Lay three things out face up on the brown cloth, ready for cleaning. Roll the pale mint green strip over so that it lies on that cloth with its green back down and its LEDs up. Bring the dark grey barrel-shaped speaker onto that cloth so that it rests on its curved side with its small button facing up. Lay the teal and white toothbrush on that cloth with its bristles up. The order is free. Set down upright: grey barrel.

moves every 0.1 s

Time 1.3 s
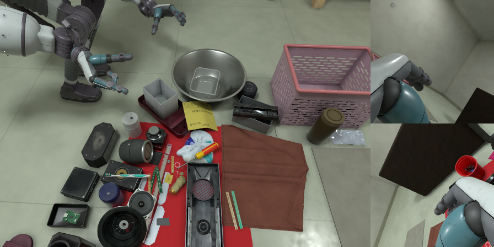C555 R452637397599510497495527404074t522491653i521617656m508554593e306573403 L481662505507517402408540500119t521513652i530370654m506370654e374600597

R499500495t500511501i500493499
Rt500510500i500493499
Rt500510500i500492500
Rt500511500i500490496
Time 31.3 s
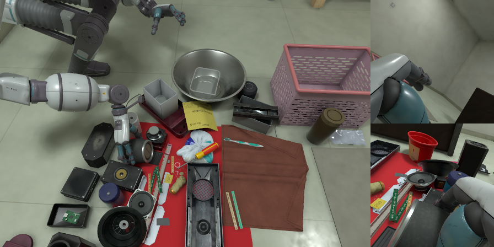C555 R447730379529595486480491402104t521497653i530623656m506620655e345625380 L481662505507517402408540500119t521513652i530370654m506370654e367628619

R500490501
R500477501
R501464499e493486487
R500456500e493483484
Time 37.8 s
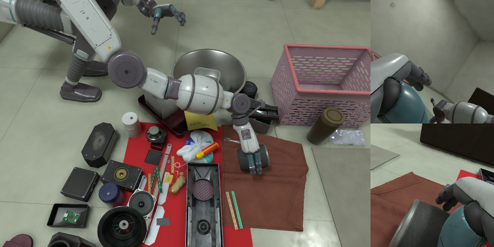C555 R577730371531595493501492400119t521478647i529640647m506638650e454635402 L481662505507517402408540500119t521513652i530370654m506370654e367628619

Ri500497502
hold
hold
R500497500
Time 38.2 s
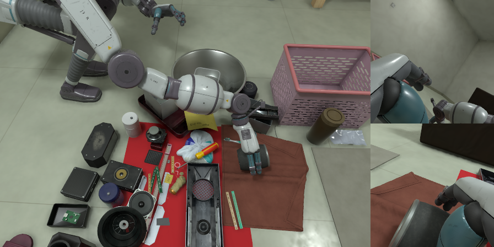C555 R577730371531595493501492400119t522478647i529638649m506638650e454635402 L481662505507517402408540500119t521513652i530370654m506370654e367628619

R500488500
R500479500
R499472499
R500470500
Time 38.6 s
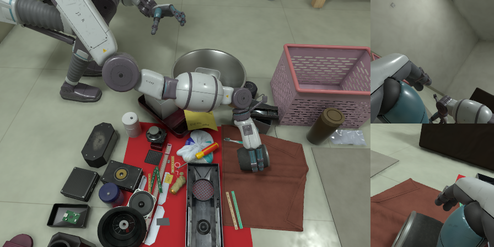C555 R576720371531595493501492400119t522478647i529638649m506638650e450635399 L481662505507517402408540500119t521513652i530370654m506370654e367628619

R501469500
R500470500e493497486
R500474500
R500480500
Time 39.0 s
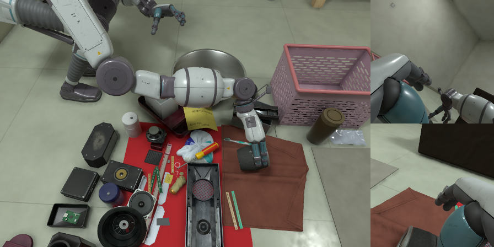C555 R577708371531595493501492400119t522478647i529638649m506638650e447635394 L481662505507517402408540500119t521513652i530370654m506370654e367628619

R500490500
hold
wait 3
Rm500497501
Rt500503502i497497502m500477499
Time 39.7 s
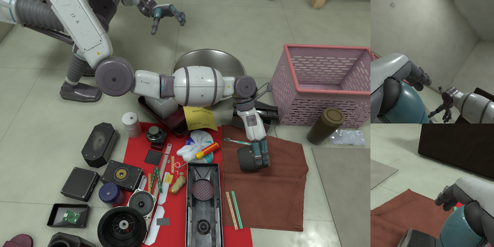C555 R576706371531595493501492400119t522478647i529637649m506638650e447634393 L481662505507517402408540500119t521513652i530370654m506370654e367628619

Rt500507504i494494503m501434480
Rt500507504i493493503m502425454
Rt500507503i495494502m503446447
Rt500503501m502480468
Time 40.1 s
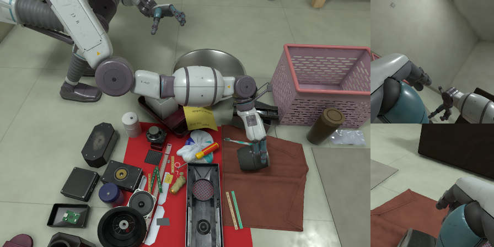C555 R576706371531595493501492400090t521485651i522631652m507559609e447634393 L481662505507517402408540500119t521513652i530370654m506370654e367628619

hold
Rm500499494
hold
R500500498499498500500t500508502i500492502
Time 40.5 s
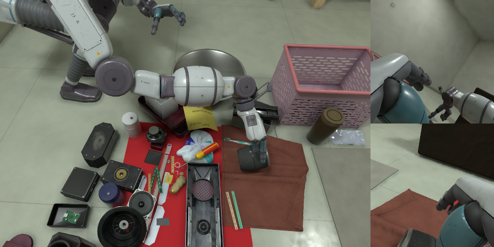C555 R577706371531595493501492400086t521486652i522630653m508555595e447634393 L481662505507517402408540500119t521513652i530370654m506370654e367628619

R498500491498492502500t500511502i500488502
R495501483496486505500t500514501i500487501
R493501477494481506500t500512500i500489500
R493501476494479507500t500511500i500490500 L500500500
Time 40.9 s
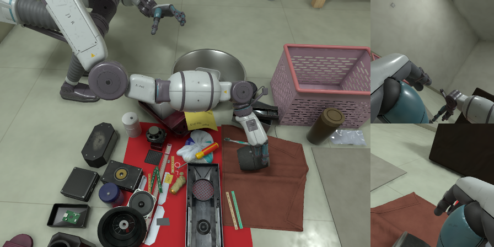C555 R575707365527596492521487403063t522501653i522614654m508555593e442632385 L481662505507517402408540500119t521513652i530370654m506370654e367628619

R492501475494479507500t500510500i500490500e485485467
R493501475495479507500t500509498i500489494e487483467
R493501475495479507500t500510492i500491492e488483469
R493501475494479506500t500506494e489482471
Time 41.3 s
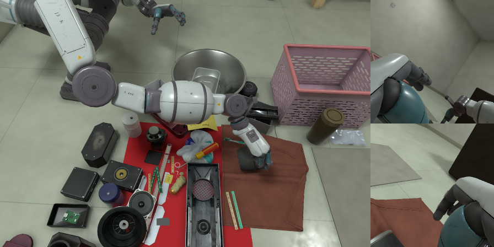C555 R571708354518598491551483416043t522514651i522600649m508555593e437626372 L481662505507517402408540500119t521513652i530370654m506370654e367629619

R493501475494479506500t500503494i500498495
R492502475495479507500t500501496
R492502476495480507500t500503498i500498500m500500499
R493501476495480506500t499501498i500501500
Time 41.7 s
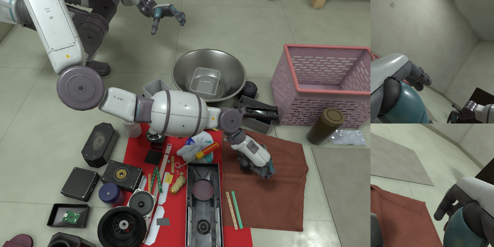C555 R567709344512598486576482438038t522518644i522598645m508555593e433617362 L481662505507517402408540500119t521513652i530370654m506370654e367628619

R493503477495479506500t500500499
R493507478494479506500i500501499
R493514481494480506500
R493520483495481505500e509486492
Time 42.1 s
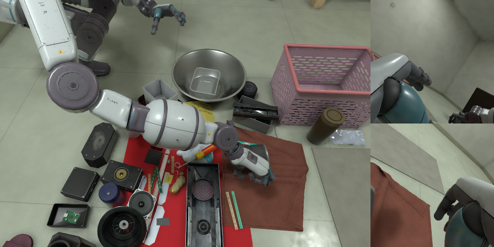C555 R564712334508598480593486466038t522518643i522598645m508555592e433610355 L481662505507517402408540500119t521513652i530370654m506370654e367628619

R493527487495483503500e511492498
R495532490495485502500e513500506
R496536496496487501500e516507513
R496536497496488501500e518508516
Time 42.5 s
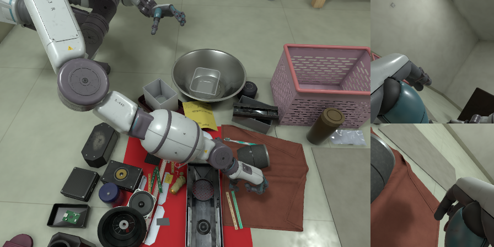C555 R562725330509596475599488489038t522518643i522598645m508555592e439609357 L481662505507517402408540500119t521513652i530370654m506370654e367628619

R496531498497490501500
R497524498498492501500
R499513499499496500500
hold
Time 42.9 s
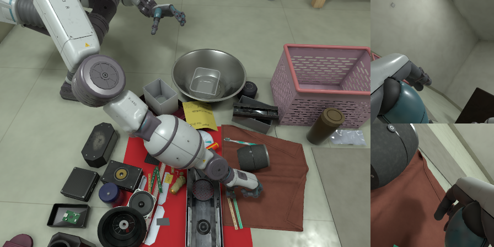C555 R561736329512595473599488502038t522518643i522598645m508555592e446611362 L481662505507517402408540500119t521513652i530370654m506370654e367628619

hold
hold
R500506501499504500500
R500511501497508499500
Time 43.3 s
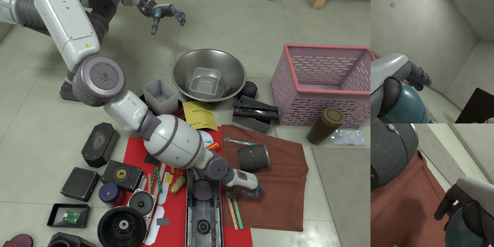C555 R561736329511595472599488499038t522518643i522598645m508555592e446613364 L481662505507517402408540500119t521513652i530370654m506370654e367628619

R500514502497509499500
R499513499497509499500
R499507499498506500500
hold
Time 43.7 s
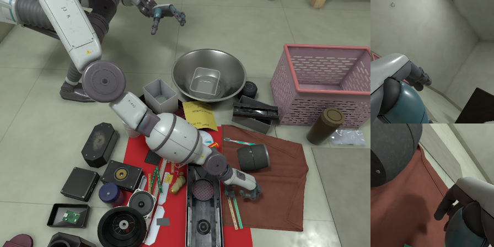C555 R560741329508594468599487488038t522518643i522598645m508555592e444622373 L481662505507517402408540500119t521513652i530370654m506370654e368628619

hold
hold
hold
hold
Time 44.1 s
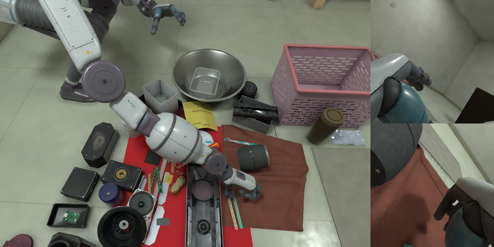C555 R560741329508594467598487488038t522518643i522598645m508555592e444622373 L481662505507517402408540500119t521513652i530370654m506370654e367628619

R501501500
R501503500
R501505500
R500505500
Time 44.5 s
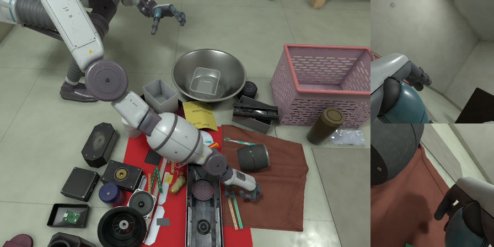C555 R561743329508594467598487488038t522518643i522598645m508555592e446623374 L481662505507517402408540500119t521513652i530370654m506370654e367628619

R501504500
R500504500
R500505501
R499505500
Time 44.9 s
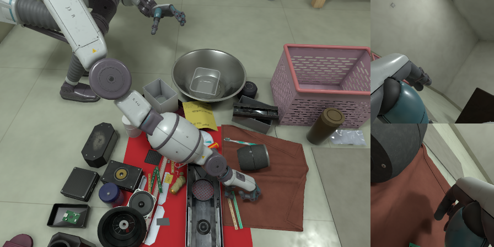C555 R561745329508594467598487488038t522518643i522598645m508555592e448623377 L481662505507517402408540500119t521513652i530370654m506370654e367628619

R500504500
R500504499
R500500500
hold
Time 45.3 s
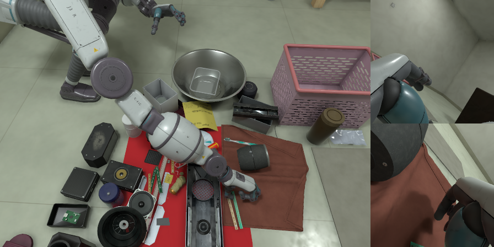C555 R561745329508594467599488488038t522518643i522598645m508555592e449623377 L481662505507517402408540500119t521513652i530370654m506370654e368628619

Rt501500500
hold
hold
Rt501499500
hold
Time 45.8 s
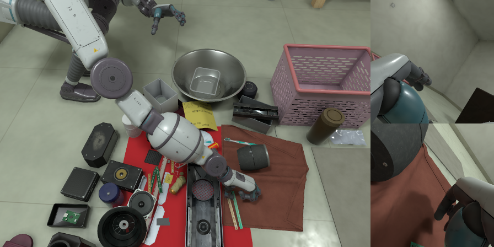C555 R561745329508594467598487488039t522518643i522598645m508555592e449623377 L481662505507517402408540500119t521513652i530370654m506370654e367628619

hold
R502499500
R504498500
R506499500
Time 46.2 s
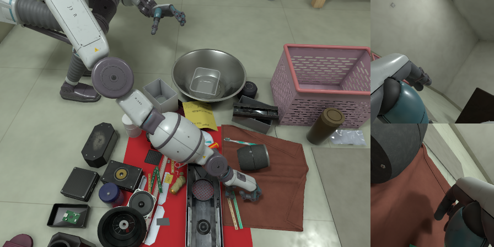C555 R562744329508594467598487488039t523517643i522598645m508555592e449623378 L481662505507517402408540500119t521513652i530370654m506370654e367628619

R507500501
R508500501t500501500
R508500501
R508500501
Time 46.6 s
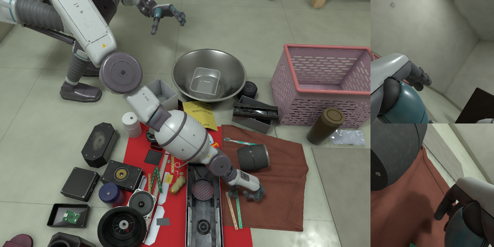C555 R565745329508594467598487488038t523518643i522598645m508555592e455622381 L481662505507517402408540500119t521513652i530370654m506370654e367628619

R508500500
R507499500
hold
hold
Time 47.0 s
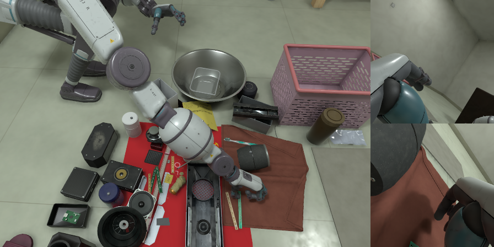C555 R567744329508594467598487488038t523518643i522598645m508555592e460620384 L481662505507517402408540500119t521513652i530370654m506370654e367628619

hold
R495497501t500500499i500499499
R490493501t501504493i502496493
R489493498501500501500t501507490i502493490
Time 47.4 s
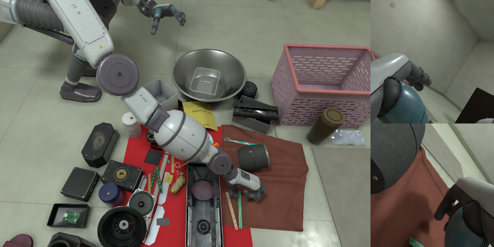C555 R565743330508594467598488488034t523521639i523595640m508555592e453622379 L481662505507517402408540500119t521513652i530370654m506370654e368628619

R492499501502499502500t501510492i502491492 L500500500
R493503502503499502500t501511496i502490497
R494504501503500502500t500509499i501490500
R496504501502500502500i501489501
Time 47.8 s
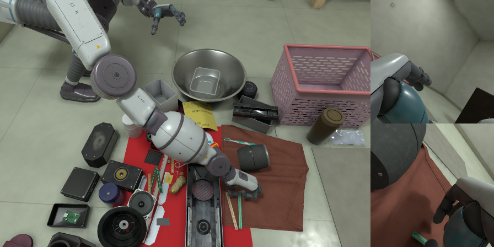C555 R562744330505596471599491488016t524532633i526583635m508555592e451620375 L481662505507517402408540500119t521513652i530370654m506370654e368628619

R496504501502500503500t500503500i501493500
R495504500502500503500t501505500i501495500
R496503500502500502500t500507500i500496500
Rt500498499i500497499
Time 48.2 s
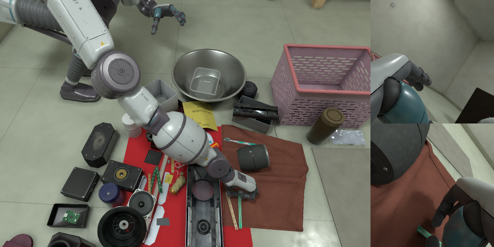C555 R560746331502596473599494488007t524538633i526576636m508554592e454618374 L481662505507517402408540500119t521513652i530370654m506370654e367628619

R499500500t500502498i501493497m500500498
Rt500499500i500499500m500500501
Rt500502501m500500501
Rt500503501
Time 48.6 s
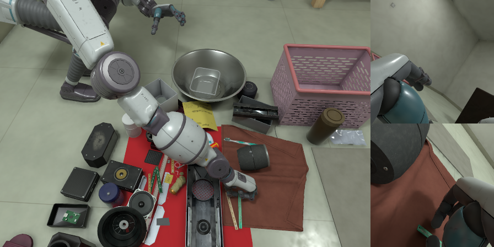C555 R560746331502596473599495488006t524538633i527574635m508554593e453617374 L481662505507517402408540500119t521513652i530370654m506370654e367628619

Rt500503499i500498499m500500499
Rt501507497i501493497m500500496
Rt500502500i500501500m500500501
Rm500500502
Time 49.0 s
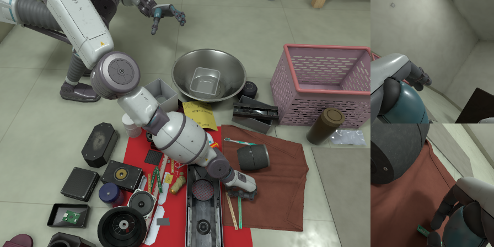C555 R560745331502596473599495488000t525543632i527572634m508554592e453617374 L481662505507517402408540500119t521513652i530370654m506370654e368628619

R500502500
R500504500
R500505500
R500505500
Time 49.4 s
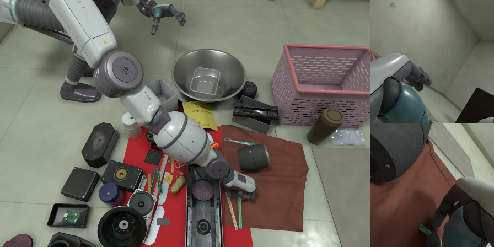C555 R560747330502596473599495488002t524542633i527575635m508554593e455618376 L481662505507517402408540500119t521513652i530370654m506370654e368628619

R500505501
R500505501
R500505500
R500505500
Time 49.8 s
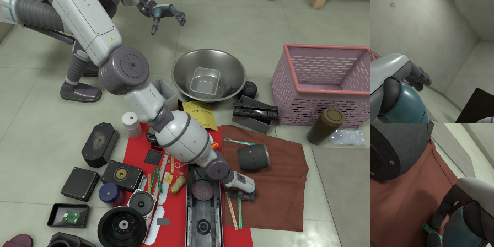C555 R560749331502596473599494488002t524542633i527574635m508554593e459618379 L481662505507517402408540500119t521513652i530370654m506370654e367628619

R500500500
hold
hold
R500500501
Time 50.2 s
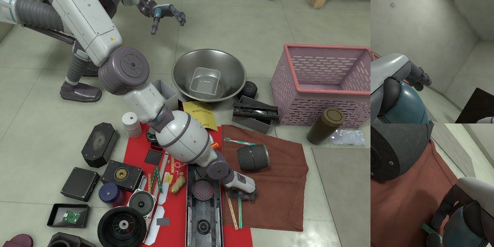C555 R560749331502596473599495488002t524542633i527575635m508554593e459618379 L481662505507517402408540500119t521513652i530370654m506370654e367628619

hold
hold
hold
R500501499
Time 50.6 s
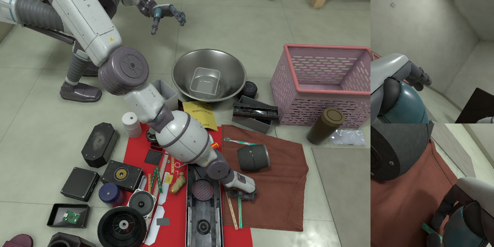C555 R560749331502596473599495488002t524542633i527575635m508554593e459618379 L481662505507517402408540500119t521513652i530370654m506370654e368628619

R500502499
R500502500
hold
R499502500
hold
Ri499501501
Rt500499501
Rt500501501i500499501
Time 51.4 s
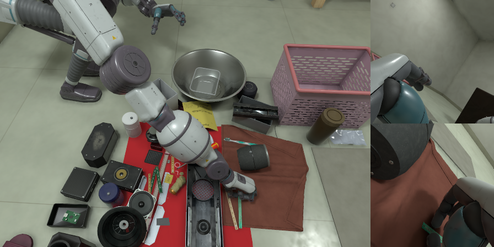C555 R560749331502596473599495488002t524542633i527575635m508554593e460617380 L481662505507517402408540500119t521513652i530370654m506370654e367628619

Rt500505501i500496501
hold
Rt500504500i501495500
R499502501t500504500i500498500
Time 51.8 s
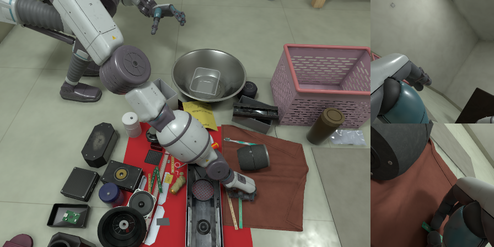C555 R560749330502596473599494488000t524546634i527572636m508554593e460617380 L481662505507517402408540500119t521513652i530370654m506370654e367628619

Rt500501499i500498499m500500499
Rt501503498i501496498m500500496
Rt501503498i501495498
Rm500500496
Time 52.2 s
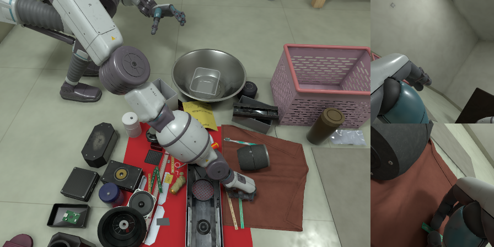C555 R560749330502596474599494488000t524545633i527571635m508555590e459617379 L481662505507517402408540500119t521513652i530370654m506370654e367628619

Rm500500496
Rm500500496
Rm500500496
hold
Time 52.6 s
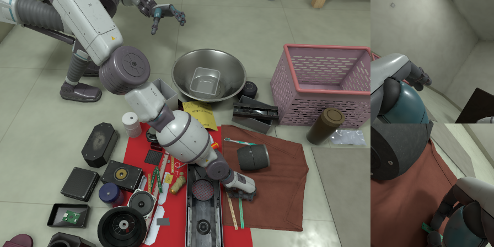C555 R560749330502596473599494488000t524545634i527571635m509555585e459617379 L481662505507517402408540500119t521513652i530370654m506370654e367628619

Rm500500496
hold
hold
hold
hold
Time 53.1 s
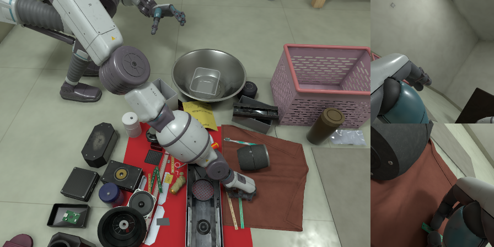C555 R560749330502596473599494488000t524545634i527571635m509555581e459617379 L481662505507517402408540500119t521513652i530370654m506370654e368628619

R499499501
R499496500
R499493499
R500490499
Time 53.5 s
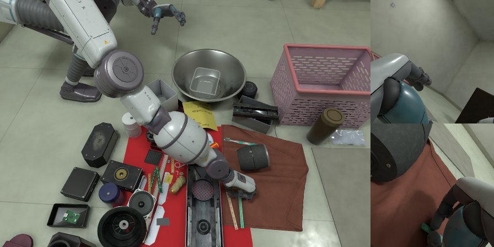C555 R560746331502596473599495488000t524545634i527571636m509555581e456618376 L481662505507517402408540500119t521513652i530370654m506370654e367628619

R500491500
R500491500
R501491500
R500492500
